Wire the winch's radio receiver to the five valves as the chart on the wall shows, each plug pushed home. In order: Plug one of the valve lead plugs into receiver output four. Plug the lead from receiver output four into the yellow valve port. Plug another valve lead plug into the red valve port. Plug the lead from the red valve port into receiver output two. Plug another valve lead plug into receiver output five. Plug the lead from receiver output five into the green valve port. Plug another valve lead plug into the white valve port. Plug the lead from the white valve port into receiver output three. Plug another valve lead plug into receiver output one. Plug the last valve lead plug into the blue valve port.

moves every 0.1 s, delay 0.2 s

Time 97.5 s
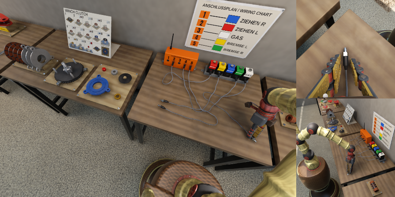C559 R641676296515594469410499455024e574548255

hold
R499501499
hold
hold
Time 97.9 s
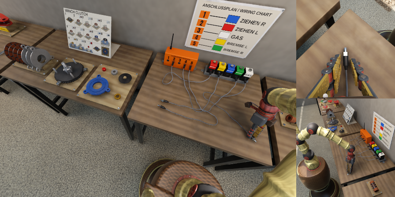C559 R641676296515594469410500456024e573548255

hold
hold
hold
hold
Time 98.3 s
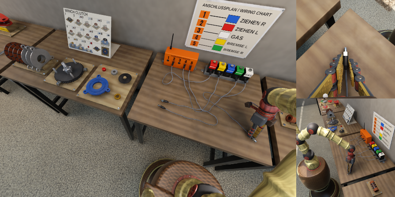C559 R641676296515594469410500456013e573548255

hold
hold
hold
R499496498
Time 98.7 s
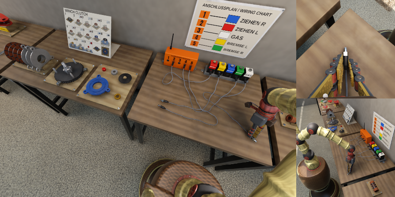C559 R641676296515594469410500456012e573548255

R499489498499499501500
R499477500500496500500e492495494
R497468501500492500500e487491489
R493464506500487500500e484489489
R488466513500483500500e483490490
